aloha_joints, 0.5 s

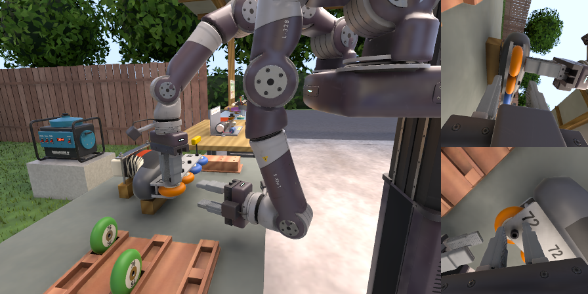R joints -35 67 18 52 0 43 152, 486 107 121, 0 0 -100, 89 -45 0, 27. L joints 4 76 83 39 -24 -108 83, 393 126 90, 95 -32 0, 0 0 100, 42. Torso joints 878. Base. Camera 226 653 353, 22 -94 -25, -98 -22 -2
[0.066, 1.331, 1.457, 0.687, -0.415, -1.879, 1.442, 0.45, -0.609, 1.173, 0.314, 0.909, -0.004, 0.742, 2.653, 0.29, 0.878, 0.000, 0.000, 0.000]

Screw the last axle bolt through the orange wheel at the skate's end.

[0.066, 1.331, 1.456, 0.687, -0.415, -1.878, 1.442, 0.45, -0.608, 1.167, 0.316, 0.913, -0.003, 0.743, 1.468, 0.29, 0.878, 0.000, 0.000, 0.000]
